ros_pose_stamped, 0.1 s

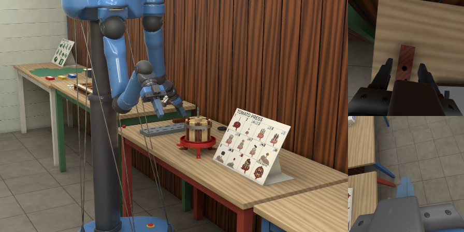R 460 -514 1143, 53 -41 -75, -61 -79 0, 0. L 48 726 819, 32 35 -88, 73 -68 0, 58. Base. Camera 1344 -2433 1673, -38 89 -25, 92 39 0
right_pose: {position: {x: 0.4599, y: -0.5143, z: 1.1433}, orientation: {x: 0.883, y: -0.304, z: 0.338, w: 0.114}}
right_gripper: {position: 0.0000}
left_pose: {position: {x: 0.0483, y: 0.7255, z: 0.8188}, orientation: {x: -0.889, y: -0.389, z: -0.222, w: 0.098}}
left_gripper: {position: 0.0584}
base: {forward: 0.0000, left: 0.0000, turn_left: 0.000}

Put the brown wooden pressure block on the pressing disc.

right_pose: {position: {x: 0.4600, y: -0.5142, z: 1.1434}, orientation: {x: 0.883, y: -0.304, z: 0.338, w: 0.114}}
left_pose: {position: {x: 0.0493, y: 0.7259, z: 0.7993}, orientation: {x: -0.889, y: -0.389, z: -0.221, w: 0.099}}
base: {forward: 0.0001, left: -0.0001, turn_left: 0.000}
